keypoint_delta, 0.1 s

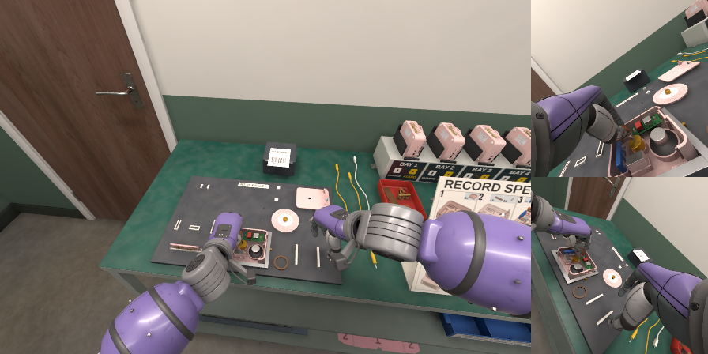R 132 487 274, 0 100 1, -38 0 93, 26, tips 15 18 125, 15 75 125, 6 44 74, -10 40 66. L -76 567 354, 6 90 44, -7 44 -89, 0, tips 15 -39 124, 16 -55 126, 7 -45 63, -10 -43 56. Base. Head 5 45. Camera 622, 0 70 71, 100 0 0

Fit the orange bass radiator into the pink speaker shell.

R500500500502500495499500504t500500500i500500500m499500499r500500499 L499506494501496509499495509t501486495i502514495m500500500r500500500 B500500500
